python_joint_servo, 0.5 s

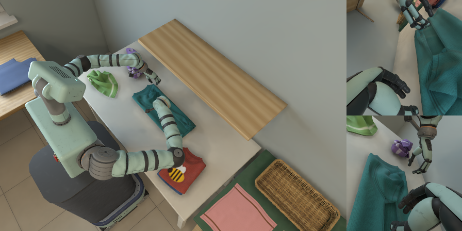R joints 65 42 -62 100 76 -65 36, 506 -26 92, 0 0 -100, 60 80 0, 24, tips 13 21 104, 18 57 105, 4 58 105. L joints 57 47 -48 79 97 -57 -17, 600 152 79, 14 -3 -99, -47 88 -9, 24, tips 13 -21 104, 18 -58 105, 4 -57 105. Torso joints 238. Base. Camera 66 -651 1276, 34 39 -86, 76 -65 0
right.servo_j([1.138, 0.727, -1.079, 1.753, 1.329, -1.140, 0.628])
right.gripper.move(0.024)
right.move_thumb(0.013, 0.021, 0.104)
right.move_index(0.018, 0.057, 0.105)
right.move_middle(0.004, 0.058, 0.105)
left.servo_j([1.002, 0.813, -0.842, 1.383, 1.697, -0.999, -0.305])
left.gripper.move(0.024)
left.move_thumb(0.013, -0.021, 0.104)
left.move_index(0.018, -0.058, 0.105)
left.move_middle(0.004, -0.057, 0.105)
torso.move(0.238)
base.move(0.000, 0.000, 0.000)

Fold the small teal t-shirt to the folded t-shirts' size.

right.servo_j([1.234, 0.459, -1.133, 1.521, 1.485, -1.104, 0.271])
right.move_middle(0.004, 0.057, 0.105)
left.servo_j([1.015, 0.776, -0.796, 1.239, 1.914, -1.163, -0.697])
left.move_index(0.018, -0.057, 0.105)
